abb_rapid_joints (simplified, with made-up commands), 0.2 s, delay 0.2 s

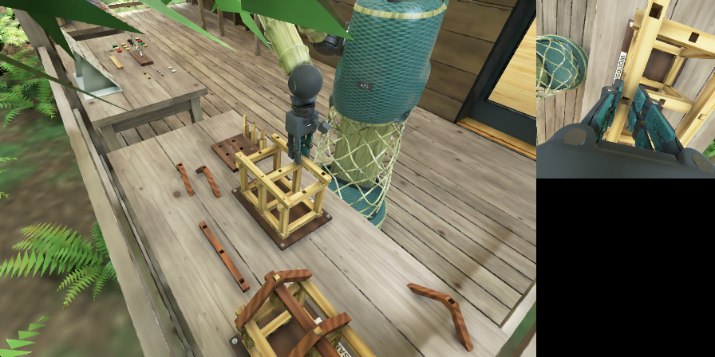R joints 134 21 43 107 -53 -58 -8, 696 -53 194, 0 0 -100, 91 -41 0, 20. Torso joints 592. Base. Camera 1336 211 743, -62 -37 -69, -50 86 0
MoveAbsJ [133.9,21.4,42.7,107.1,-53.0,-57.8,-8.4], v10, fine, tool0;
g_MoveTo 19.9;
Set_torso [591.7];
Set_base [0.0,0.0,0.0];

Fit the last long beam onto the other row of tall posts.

MoveAbsJ [132.6,20.8,41.7,107.3,-53.9,-55.8,-8.0], v30, fine, tool0;
g_MoveTo 10.7;
